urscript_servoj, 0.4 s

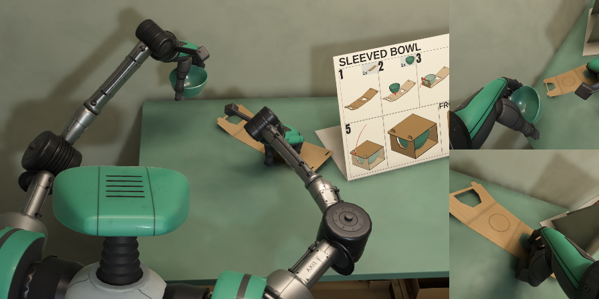R joints 109 33 -84 78 52 -81 72, 728 -173 -5, 1 1 -100, 90 -43 1, 12, tips 17 27 106, 18 65 107, 6 44 69, -10 40 61, -21 39 55. L joints 112 10 -48 60 47 -90 25, 734 53 189, 6 -2 -100, -98 19 -6, 91, tips 14 8 124, 22 -99 125, 4 -96 125, -12 -92 121, -28 -93 108. Torso joints 83. Base. Camera -504 -328 1176, 71 17 -68, 24 -97 1
servoj([1.9033, 0.5744, -1.4687, 1.3628, 0.9115, -1.4129, 1.2584]) # right
rq_move(222) # right
set_thumb([0.017, 0.027, 0.106]) # right
set_index([0.018, 0.065, 0.107]) # right
set_middle([0.006, 0.044, 0.069]) # right
set_ring([-0.010, 0.040, 0.061]) # right
set_little([-0.021, 0.039, 0.055]) # right
servoj([1.9489, 0.1830, -0.8365, 1.0500, 0.8155, -1.5662, 0.4366]) # left
rq_move(14) # left
set_thumb([0.014, 0.008, 0.124]) # left
set_index([0.022, -0.099, 0.125]) # left
set_middle([0.004, -0.096, 0.125]) # left
set_ring([-0.012, -0.092, 0.121]) # left
set_little([-0.028, -0.093, 0.108]) # left
set_torso([0.083])
set_base([0.000, 0.000, 0.0000])

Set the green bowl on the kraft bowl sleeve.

servoj([1.9063, 0.5738, -1.4655, 1.3599, 0.9166, -1.4213, 1.2506]) # right
rq_move(255) # right
set_thumb([0.018, 0.030, 0.104]) # right
set_index([0.019, 0.058, 0.105]) # right
set_middle([0.006, 0.044, 0.064]) # right
set_ring([-0.009, 0.040, 0.057]) # right
set_little([-0.021, 0.040, 0.051]) # right
servoj([1.9521, 0.1813, -0.8361, 1.0470, 0.8155, -1.5669, 0.4358]) # left
rq_move(53) # left
set_thumb([0.014, -0.004, 0.127]) # left
set_index([0.021, -0.088, 0.127]) # left
set_middle([0.004, -0.093, 0.125]) # left
set_ring([-0.012, -0.092, 0.122]) # left
set_base([0.000, 0.000, 0.0001])
